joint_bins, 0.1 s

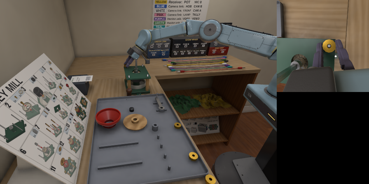R joints 23 73 19 34 -2 55 -68, 854 -168 118, 56 27 -78, 44 -90 1, 26. Torso joints 581. Camera 710 714 451, 8 -86 -50, -100 -9 0

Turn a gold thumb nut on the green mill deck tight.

126 127 124 130 129 123 140 58 128
